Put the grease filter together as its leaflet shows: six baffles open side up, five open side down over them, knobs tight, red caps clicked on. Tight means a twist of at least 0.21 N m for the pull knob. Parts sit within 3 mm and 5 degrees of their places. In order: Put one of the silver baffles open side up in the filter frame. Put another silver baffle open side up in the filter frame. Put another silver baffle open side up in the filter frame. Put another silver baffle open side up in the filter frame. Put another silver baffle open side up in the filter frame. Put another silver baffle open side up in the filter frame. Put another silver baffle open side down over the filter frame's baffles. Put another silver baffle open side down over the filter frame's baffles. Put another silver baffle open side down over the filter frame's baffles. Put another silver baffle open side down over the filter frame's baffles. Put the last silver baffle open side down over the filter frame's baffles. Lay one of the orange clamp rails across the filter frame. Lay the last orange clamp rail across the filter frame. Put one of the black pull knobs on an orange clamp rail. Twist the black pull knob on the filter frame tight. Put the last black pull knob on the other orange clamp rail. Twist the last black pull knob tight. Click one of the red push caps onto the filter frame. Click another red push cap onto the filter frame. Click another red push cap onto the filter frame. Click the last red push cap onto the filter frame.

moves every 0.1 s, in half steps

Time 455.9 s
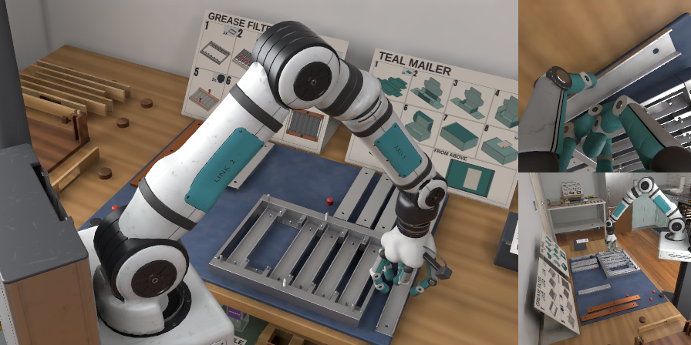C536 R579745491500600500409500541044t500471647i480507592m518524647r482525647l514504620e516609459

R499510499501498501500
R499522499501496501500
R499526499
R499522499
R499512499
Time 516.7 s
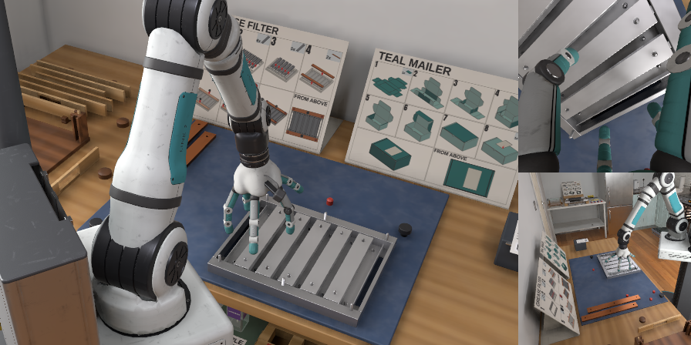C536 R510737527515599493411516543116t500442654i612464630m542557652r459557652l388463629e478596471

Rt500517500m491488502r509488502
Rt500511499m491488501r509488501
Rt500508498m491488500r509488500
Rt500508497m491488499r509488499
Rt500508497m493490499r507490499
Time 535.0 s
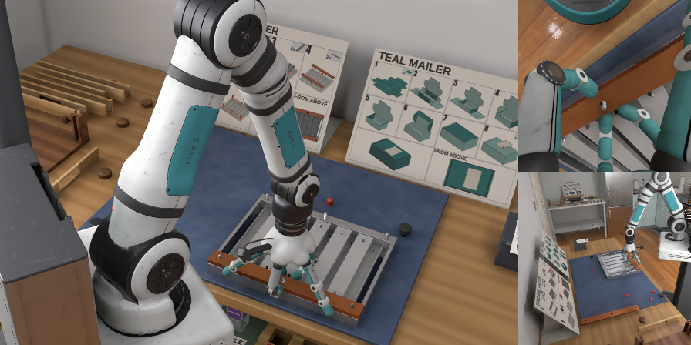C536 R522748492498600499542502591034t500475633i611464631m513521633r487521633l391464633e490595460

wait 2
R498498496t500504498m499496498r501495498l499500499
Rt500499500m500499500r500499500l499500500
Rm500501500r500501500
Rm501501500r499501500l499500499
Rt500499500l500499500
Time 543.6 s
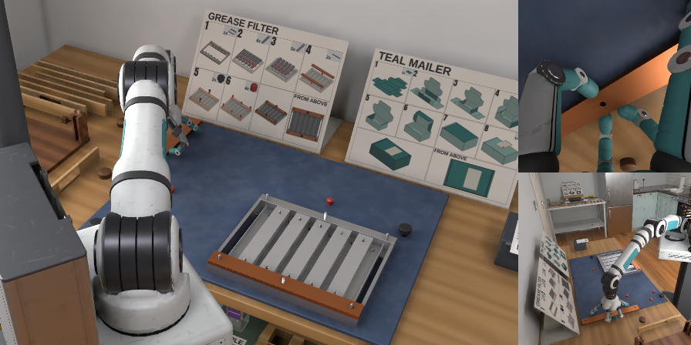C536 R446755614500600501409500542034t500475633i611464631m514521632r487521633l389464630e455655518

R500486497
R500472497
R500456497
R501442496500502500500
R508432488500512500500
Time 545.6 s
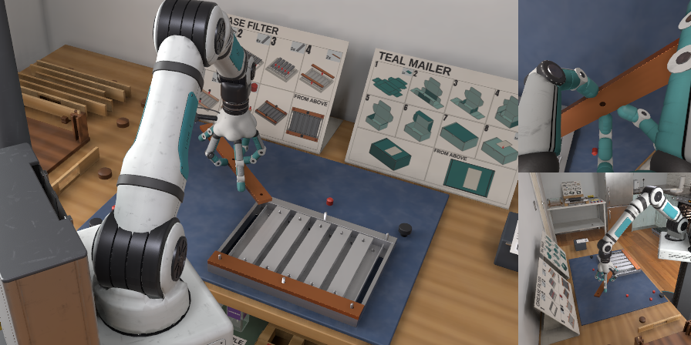C536 R496738578500600500595499531034t500475633i611464631m514521632r487521633l389464630e478616497

R565494451500590500500
R566496450500590500500
R566496450500590500500
R566496450499590499500
R565494451499590499500
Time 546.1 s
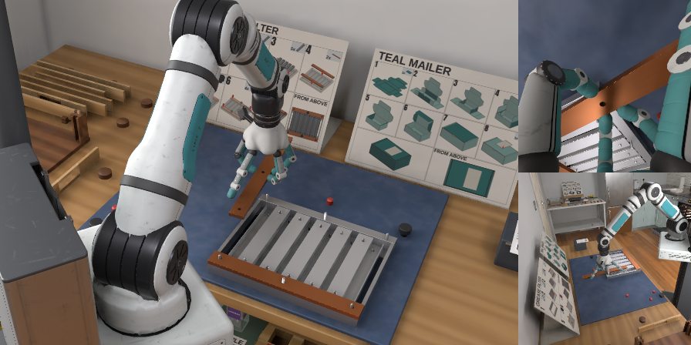C536 R512738567500600500591499458034t500475633i611464631m514521632r487521633l389464630e484612492

R566496450500590500500
R566496450500590500500
R566496450500590500500
R566496453500590500500
R565496451499590499500
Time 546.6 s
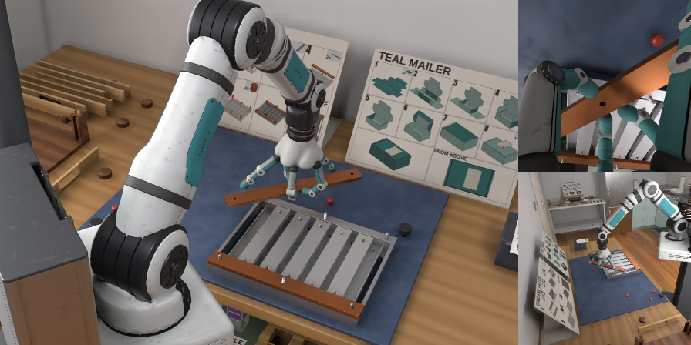C536 R530738554499600500529500404034t500475633i611464631m514521632r487521633l389464630e492610486

R565496451499590499500
R564496453500588497500
R554500460501578499500
R540506469500564500500
R525516477500538500500
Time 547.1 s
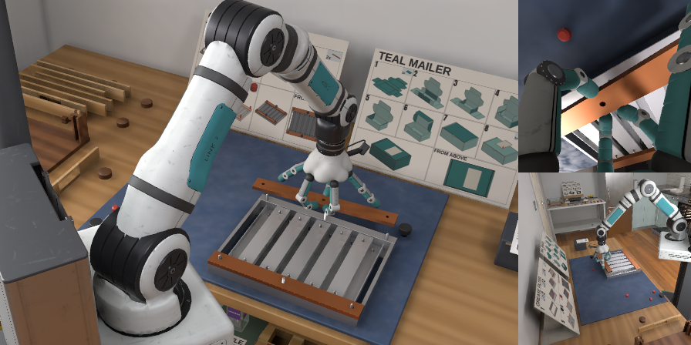C536 R544739544499600499461499408034t500475633i611464631m513521632r487521633l389464630e498610481

R515522487499516499500
R507514493
hold
hold
hold
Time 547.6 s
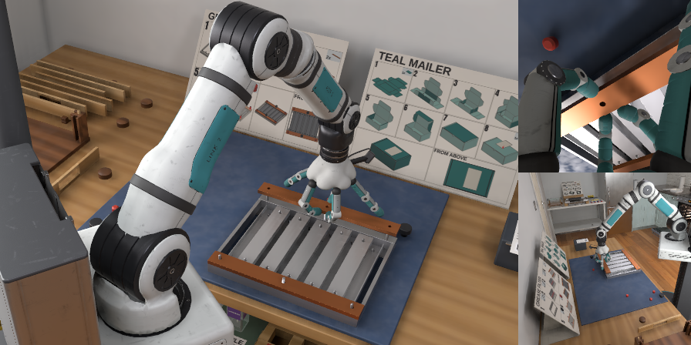C536 R546742543500600499458499409034t500475633i611464631m513521632r487521633l389464630e500612482

R497504497500498503500
R497510497502498504500
R498514496502498504500
R500516497
R500520497
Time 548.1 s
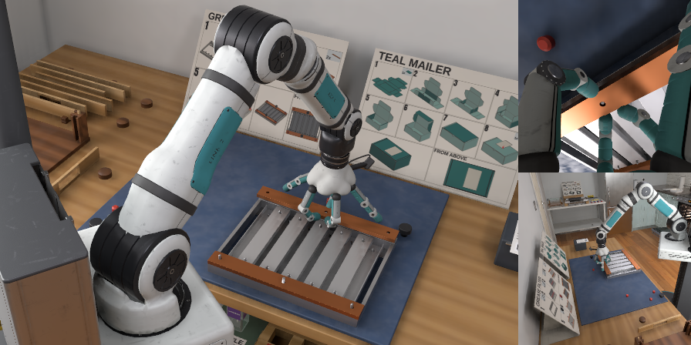C536 R546746543497600499459498409034t500475633i611464631m513521632r487521633l389464630e502614483

R500520497
R500512497
hold
hold
Rt500506497m498495497r502494497l501500501
Rt500502499m499498499r501498499l500500501
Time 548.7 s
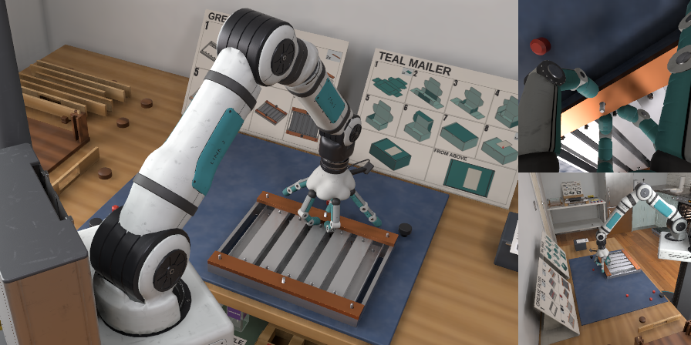C536 R546749543497600499459498409034t500475633i611464631m513521632r487521633l389464630e503615485

Rt500499500m500501500r500501500
Rm501501500r499501500
Rt500499500
Rm501501500r499501500l499500499
Rt500497500m502503500r498502500
Rt500495500m503503500r497503500l499500499
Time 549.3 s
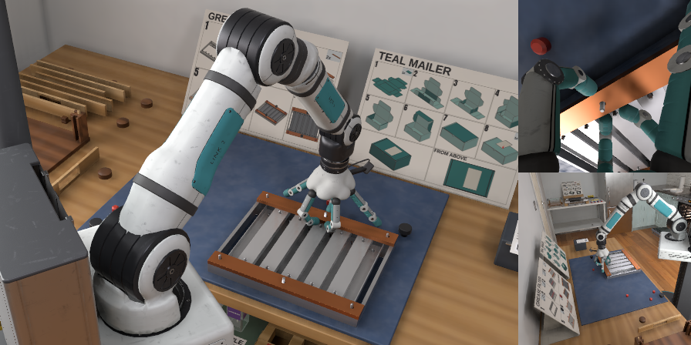C536 R546749543497600499459498409040t500472633i611464631m515523632r485523633l391464633e503615485

Rt500496499r498503500
Ri501499499r498502500
Rm501500500r498501500
Ri502499498m501500500
Rt500501500m501500500l496499496
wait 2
R500476497l498499498
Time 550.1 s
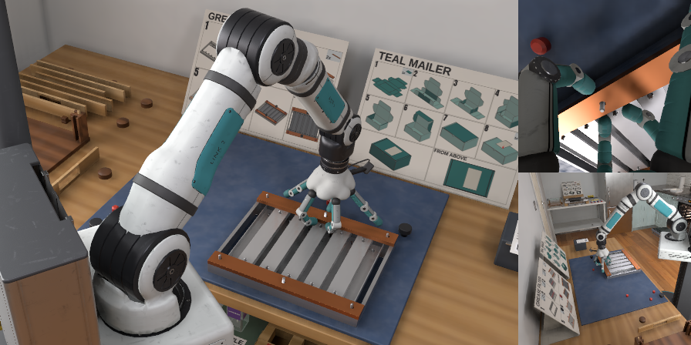C536 R546749543497600499459498409046t500469632i613463629m518525632r482525633l392465633e503615485

R498454496
R497440497
R499442499
R500446500
R500454497l496499496
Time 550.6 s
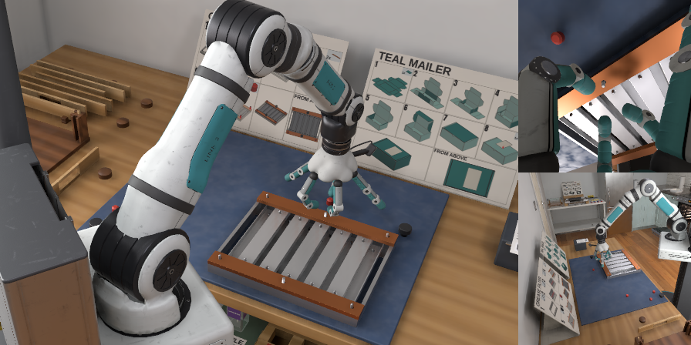C536 R545735543498600499459499409046t500469632i613463629m518525632r482525633l392465634e499609480

R500472497
R500490497
hold
hold
Rt500499501l495498496
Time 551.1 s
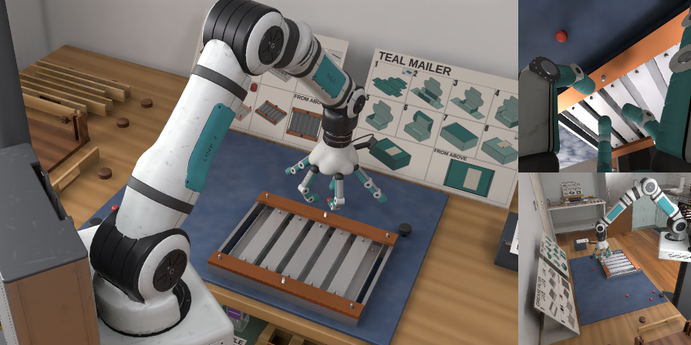C536 R545732543497600499459498409046t500469632i613463629m518525632r482525633l392465634e498608478

Rt500493506i496501503m505506506r496506505l499500498
Rt500475514i488504509m515520514r485520514l508502505
Rt500457515i479507514m525534516r475534515l518506512
Rt500453508i478507513m529540508r471540508l521507512
Ri483505509m520528501r480528501l516506509
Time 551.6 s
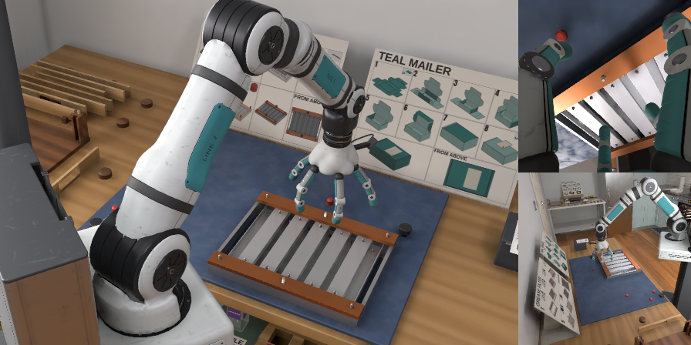C536 R545732543497600499459498409137t500423649i592470644m545562649r455562649l408470644e498608478

Rt500481498m513517498r488517498
Rm505507498l504501502
hold
Rt500498500
Rt500503499i499501499m500500498r499501498l501500499
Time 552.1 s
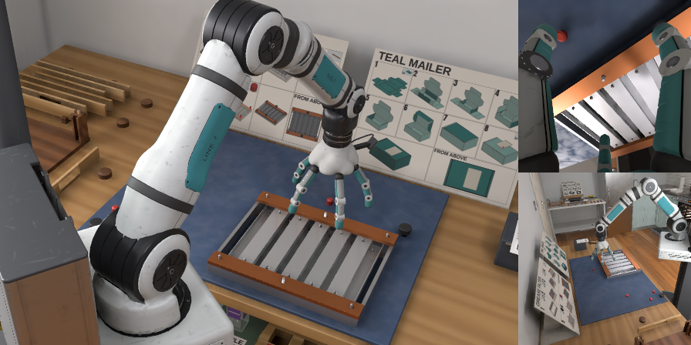C536 R545732543497600499459498409158t500410647i586472646m552572647r447573647l414472646e498608478

Rt500511503i488504504m492489504r506491503l511504503
Rt500522506i487505504m492488504r508488504l513504504
Rt500522506i487505504m492488504r508488504l514504504
Rt500522504i486505503m492488503r509488503l514504503
Rt500523502i486504502m491488502r509488502l514505502
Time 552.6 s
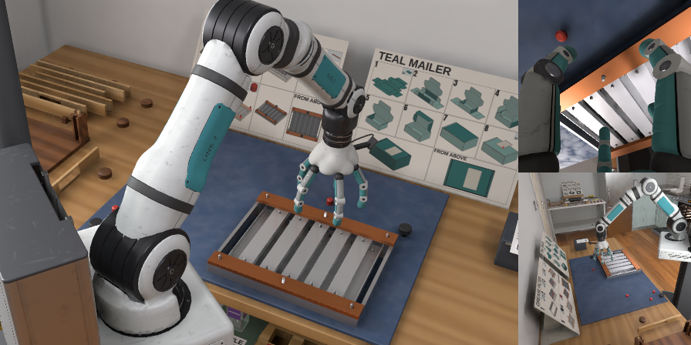C536 R545732543497600499459498409121t500438653i568478651m542557651r457558651l432477651e498608478

Rt500519501i486504502m491489502r509488502l514505502
Rt500514499i486504501m491489501r509488501l514505501
Rt500509498i486504500m491488500r509488500l514505500
Rt500507498i486505500m492488500r509488500l514504500
Rt500508497i486505499m492488499r508488499l514504499
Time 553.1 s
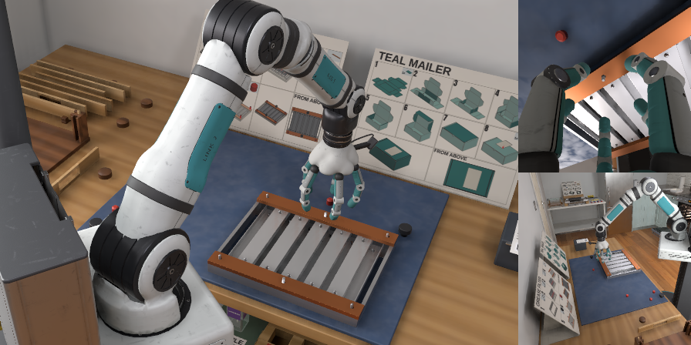C536 R545732543497600499459498409079t500458652i548484652m529540652r470541652l452484652e498608478

Rt500509496i487505498m492488498r508489498l513504498
Rt500508496i488504498m493491498r507490498l512504498
R500498497500498500500t500508496i485505495m491488495r509488495l515505495
R511498497500484500500t500504498i490503496m494492496r506492496l510503496
R523498496500464500500m496495497l506502497
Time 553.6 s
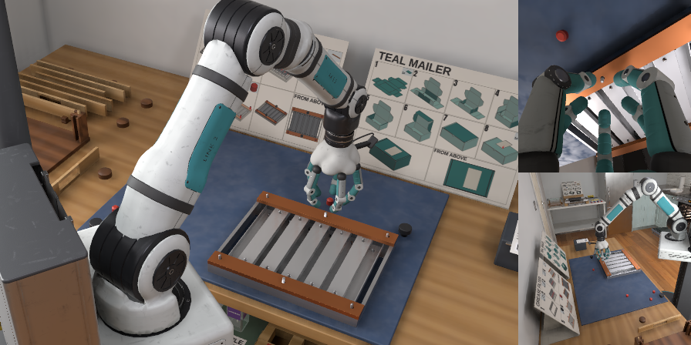C536 R547732543497600499467498406046t500470647i529491647m518525647r482525647l471490647e498608479

R530498495501438499500
R535498495501420499500
R539498496501412499500
R544500494501410499500
R544500494503408500500
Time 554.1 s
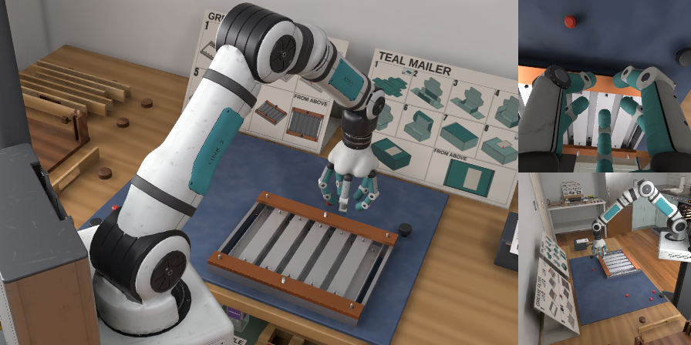C536 R557733542499600499540499408045t500470647i528491647m517524647r482525647l471490647e503611479

R544498494503408500500
R544498494501408499500
R542498496501408499500
R544498494501408499500
R542500493501408499500
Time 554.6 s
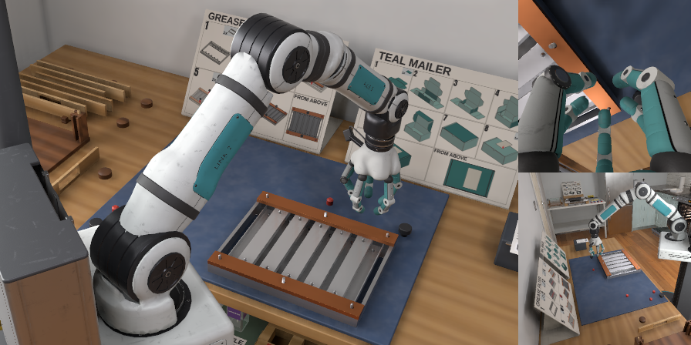C536 R569733542500600500595500470045t500470647i528491647m517524647r482525647l471490647e508615479

R544498494501408499500
R544498494500408500500
R544500494500408500500
R544500494500410500500
R544498494499410499500
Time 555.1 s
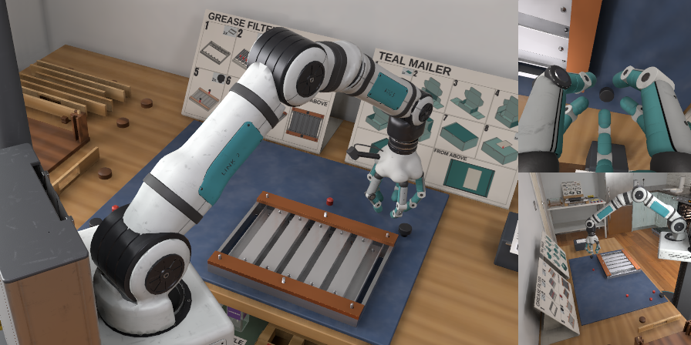C536 R581733541500600500586500551045t500470647i528491647m517524647r482525647l471490647e515621480

R542498496499408499500
R538500495501410499500
R532504495500418500500
R525508496500442500500
R520514497500468500500
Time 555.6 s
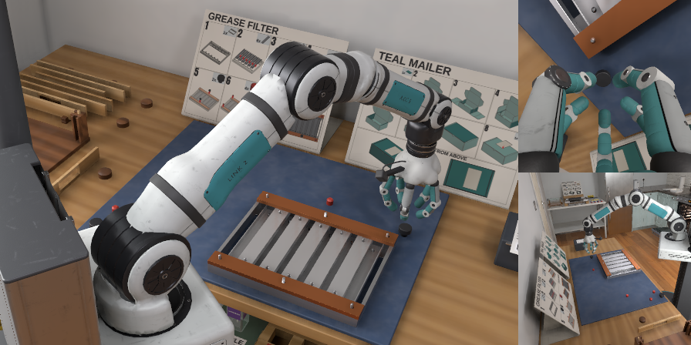C536 R590735540500600500535500594045t500470647i528491647m517524647r482525647l471490647e520627481

R511508497501486499500
R503502497
hold
hold
R497520497
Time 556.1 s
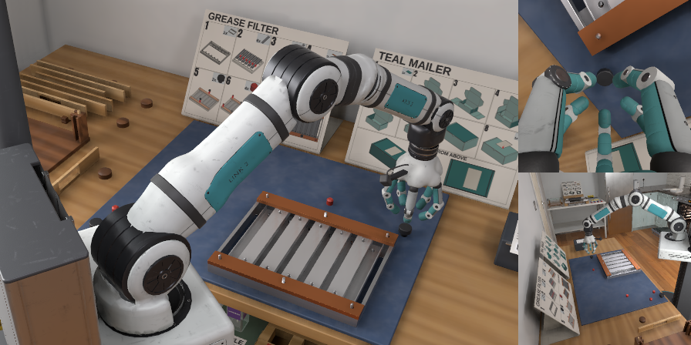C536 R591736540500600500531500595045t500470647i528491647m517524647r482525647l471490647e521628481

R497542497
R497550497
R499542499
R497534497
R498524496
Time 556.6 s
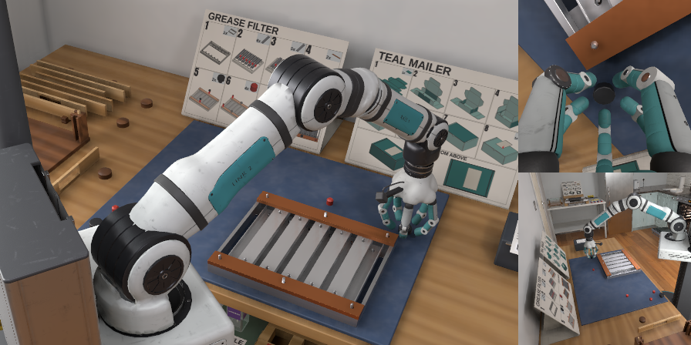C536 R591748540500600500531500595045t500470647i528491647m517524647r482525647l471490647e523634483

R500512497
hold
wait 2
Rt500504500i497501500m498497500r502497500l503501500
Rt500506500i495501500m497495500r503496500l505502500
Rr503496500
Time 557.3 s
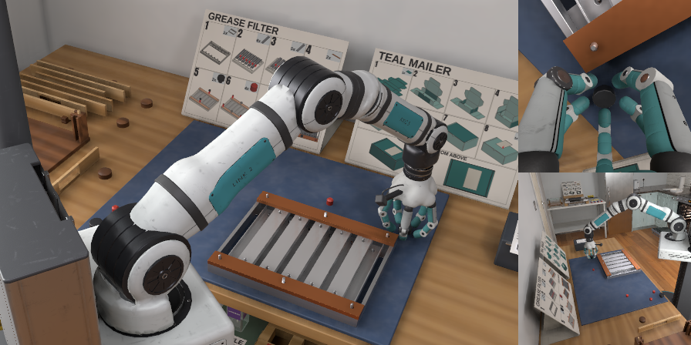C536 R591749540500600500532500595040t500473647i526491647m516522647r483523647l473491647e523634483

Rt500506500i495502500m497495500r503496500l505502500
Rt500506500i495502500m496495500r503496500l505502500
Rt500506500i495502500m496495500r503496500l505502500
Rt500506500i495502500m496495500r503495500l505502500
Rt500501500i495502500m499499500r504495500l505502500
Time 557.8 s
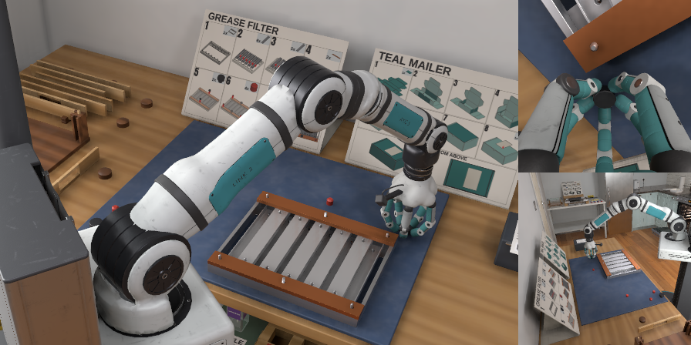C536 R591749540500600500532500595026t500480648i520494647m512517648r487518647l479493647e523634483

Rt500503499i499500499m498497498r501498499l502500499
Rt500508496i492502496m494491494r505493495l508503495
Rt500513493i486504491m489485490r509488491l515505491
Rt500516492i482506489m487482488r512484489l519506489
Rt500515492
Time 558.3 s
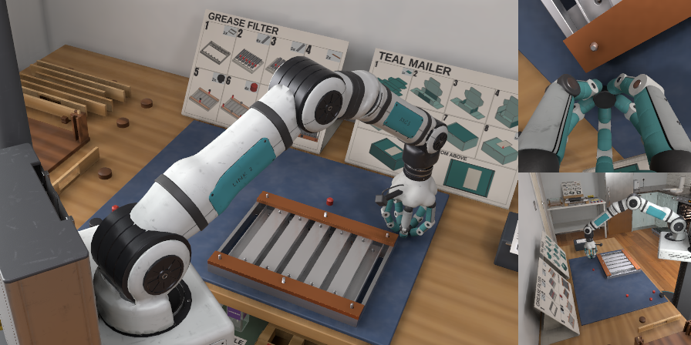C536 R591749540500600500532500595024t500481647i518494646m512516647r488517647l481494646e523634483

R500490497
R500478497i483505491m488483489
R500460497
R497440497
R491430497500492500500
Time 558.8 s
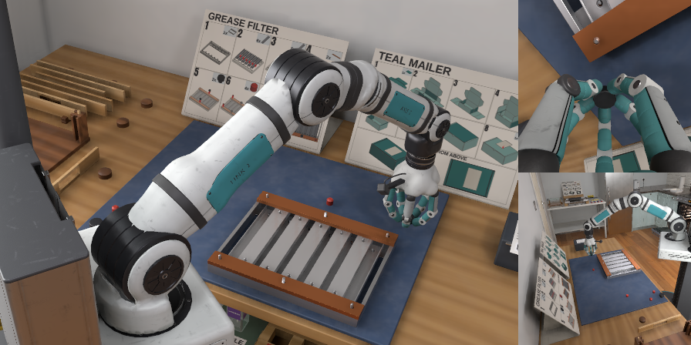C536 R590737540501600500530499596024t500481647i518494646m512516647r488517647l481494646e520628481

R482432499500474500500
R469450501499450501500
R458474501499428501500
R451492503500416500500
R448496503500410500500
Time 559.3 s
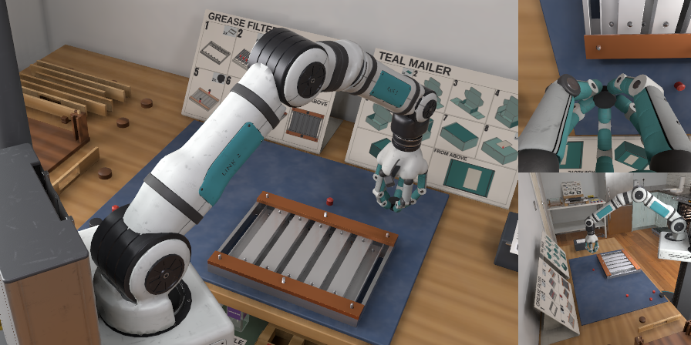C536 R581731541500600500474500597024t500481647i518494646m512516647r488517647l481494646e515621480

R446496502500410500500
R446498502500410500500
R446498502500410500500
R446498502500410500500
R445498503500410500500
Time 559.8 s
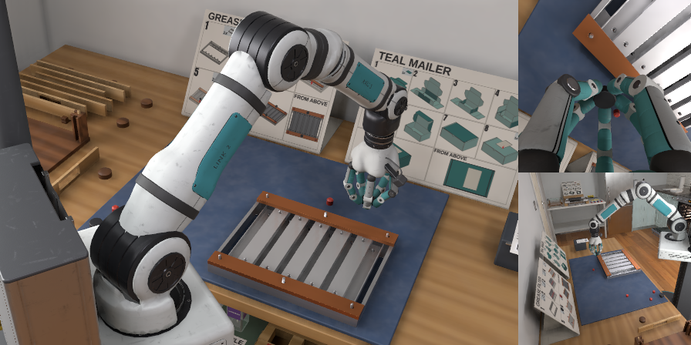C536 R566731542500600500411500546024t500481647i518494646m512516647r488517647l481494646e508614479

R445498503499408501500
R446496502499408501500
R446498502500410500500
R446498502500412500500
R449498502500414500500
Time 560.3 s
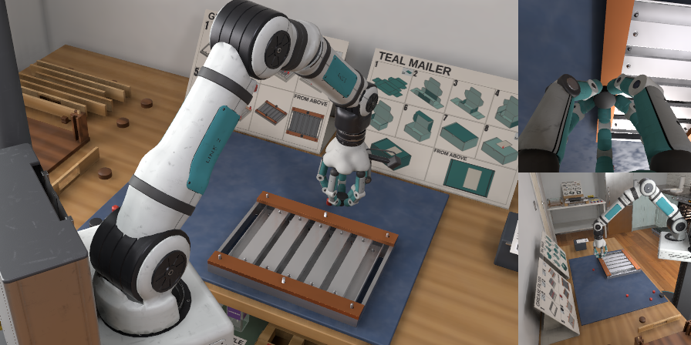C536 R552731543500600500406500465024t500481647i518494646m512516647r488517647l481494646e501609479

R458498501500426500500
R467498500500444500500
R479498499501466501500
R491496497501484501500
R499496499
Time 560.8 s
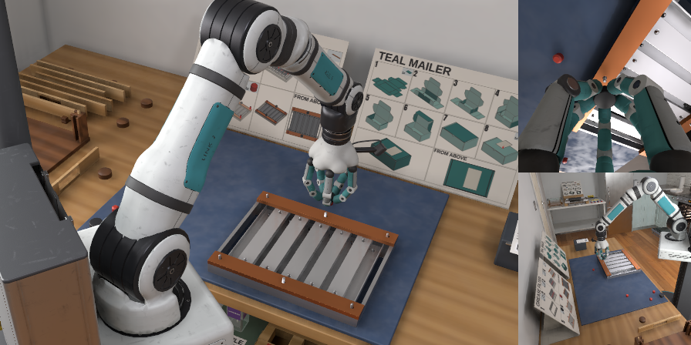C536 R546731544500600500426500433024t500481647i518494646m512516647r488517647l481494646e497607478

hold
hold
R498518496
R498536496
R500536497
R499524499
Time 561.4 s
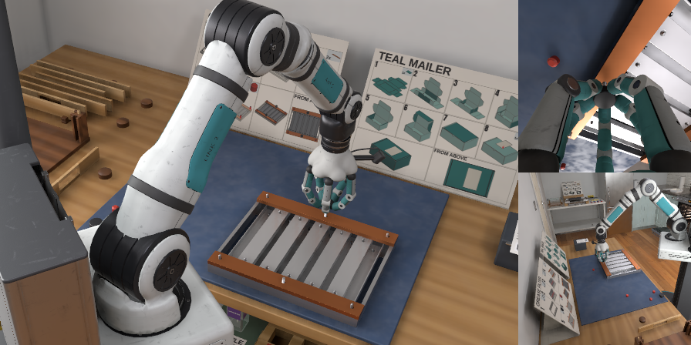C536 R546737544500600500425500433024t500481647i518494646m512516647r488517647l481494646e499609480

R499516499
R498512496
R500506497
hold
hold
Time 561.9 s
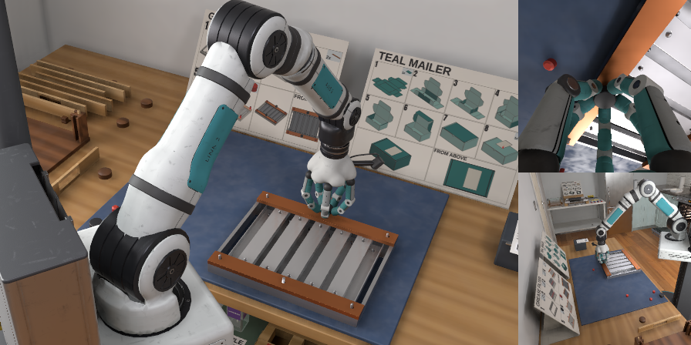C536 R546739544500600500425500433024t500481647i518494646m512516647r488517647l481494646e500611481

R500500497500544500500
R500500497500586500500
R500500497501604499500
R499500499501606499500
R499500499500608500500
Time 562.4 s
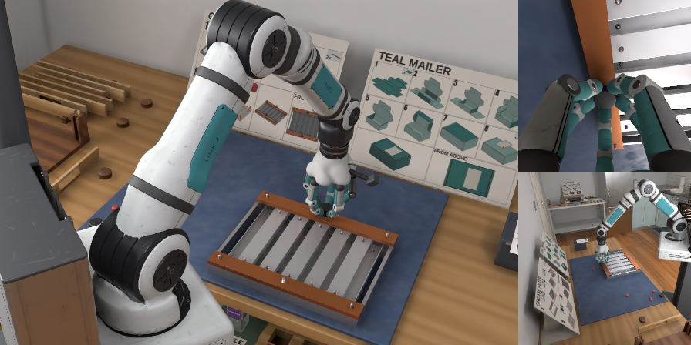C536 R546740544501600500400501506024t500481647i518494646m512516647r488517647l481494646e499610481

R500500500501608501500
R500500500501608501500
R500500500500608500500
R500500500500606500500
R500500500501606499500
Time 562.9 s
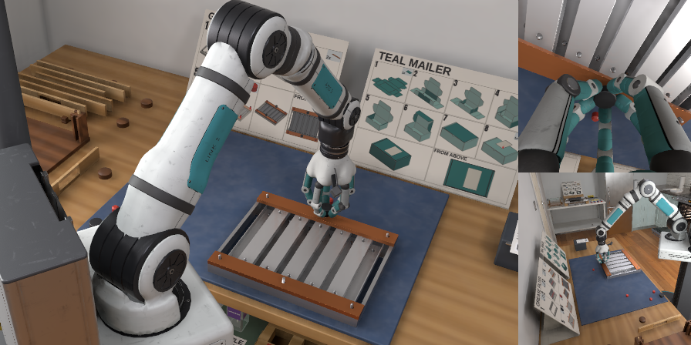C536 R546740544500600500449500586023t500481647i518494646m512516647r489517646l481494646e500611481

R501500499501608499500i483507490m487484490r510484490l517505491
R501500499503608500500
R501500499503606500500
R501500499500606500500
R503500500500608500500
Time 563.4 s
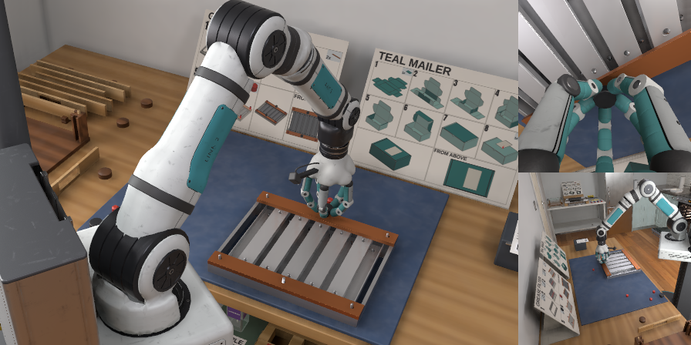C536 R545740544500600500542500591023t500481647i518494646m512516647r488516646l481494646e499611481

R503500500501608499500
R501500499501606499500
R501500499503606500500
R501500499501608501500
R501500499500608500500
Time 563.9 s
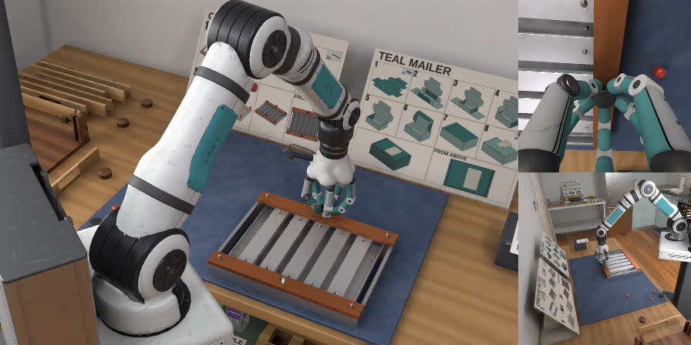C536 R545740544500600500599500515023t500481647i518494646m512516647r488516646l481494647e499611481

R501500499500606500500
R503500497501606499500
R503500497501608499500
R503500497500608500500
R501500499500606500500
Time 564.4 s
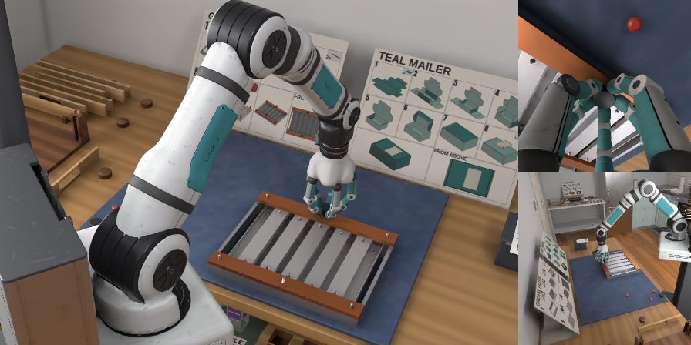C536 R546740544500600500568500427023t500481647i518494646m511516647r488516647l481494647e500611481

R500500497501606499500
R500500497501608499500
R500500497500608500500
R500500497500606500500
R500500497501596499500
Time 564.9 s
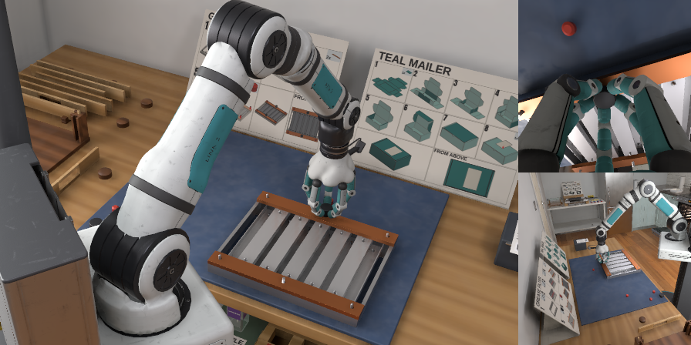C536 R546740544500600500479500402023t500481647i518494646m511516647r488516647l481494647e500611482

R500500497501560499500
hold
R500500497500504500500
hold
Rt500511494i488504493m491488492r508489493l512505493
R500500497500496500500t500503498i496501498m497496498r502497498l504501498
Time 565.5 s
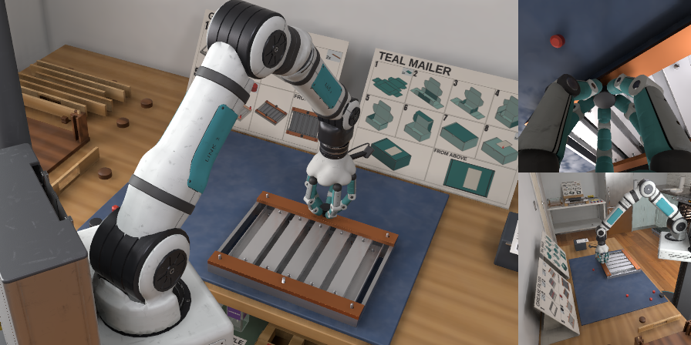C536 R546740544500600500462500408024t500481647i518494646m511516647r488516647l481494647e499611481

R500500497500492500500t500499500i501500500m500501500r500501500l499500500
R500500497500486500500
R500502497500474500500t500499500i501500500m501500500r500501500
R500502497500442500500i501499500m501500500l499500500
R500500497500410500500t500497500i503498500m503502500r499502500l497499500
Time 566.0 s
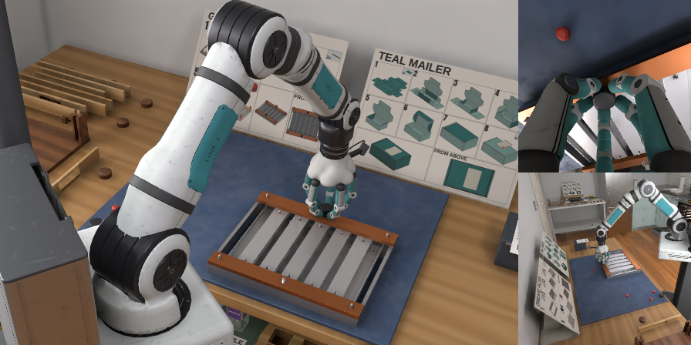C536 R546740544500600500485500401028t500479647i520494647m512518648r486518647l479493647e500611482

R500498497500396500500t500495499i505498500m504504499r498504499l495499499
R500498497500396500500i503499500m503503499
R499496499500396500500t500498500m501501499r499502500l498500500
R499496499500396500500r501500500l501500500
R500498497500394500500t500501500
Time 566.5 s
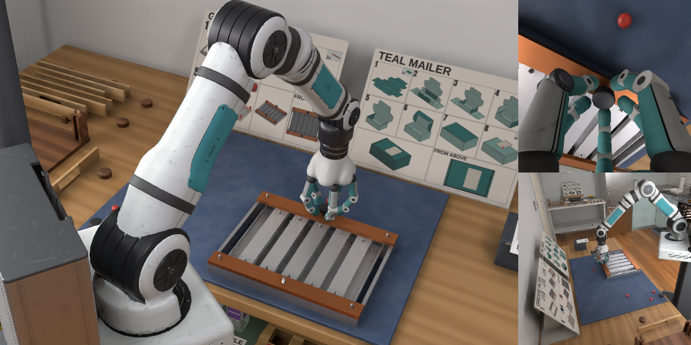C536 R546740544500600500572500431036t500474647i524492647m515521647r484521647l475492647e499611482

R500498497500394500500r501499500
R500498497500396500500
R499498499500396500500
R498498496500396500500
R498498496500396500500
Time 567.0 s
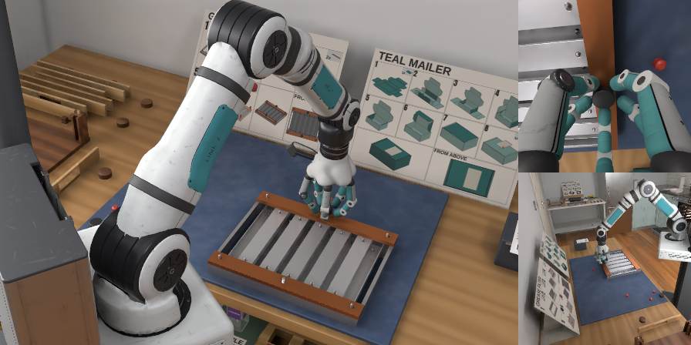C536 R546740544500600500598500520035t500475647i524492647m515521647r485521647l476492646e500611481

R500498497500396500500
R499498499500396500500
R499498499499396499500
R500498497499396499500
R500498497500394500500
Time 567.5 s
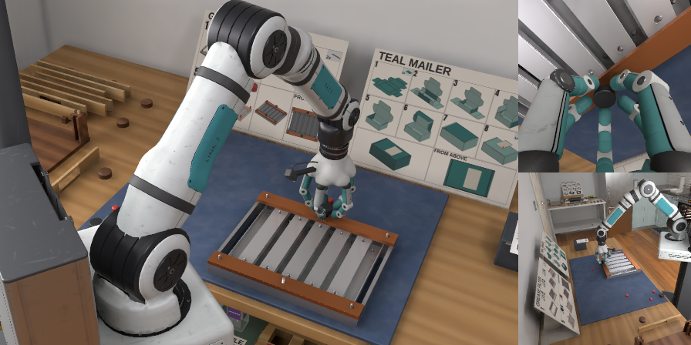C536 R546740544500600500531500595035t500475647i524492647m515521647r485521647l476492646e500611481

R500498497500394500500
R500498497500396500500
R499498499500396500500
R499498499499396499500
R500498497499396499500
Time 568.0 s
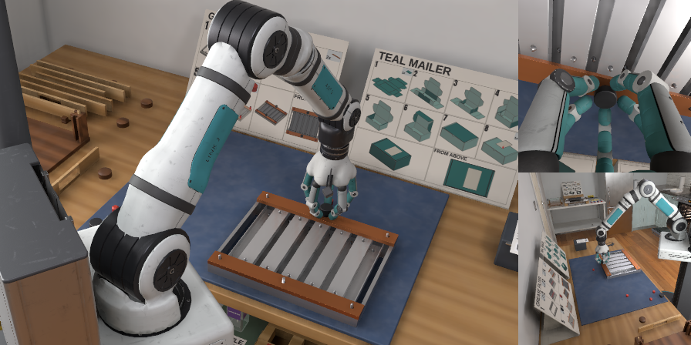C536 R546740544500600500447500585035t500475647i524492647m515521647r485521647l476492646e500611482

R500498497500396500500
R500498497500396500500
R499496499500396500500
R499496499500396500500
R500498497500394500500
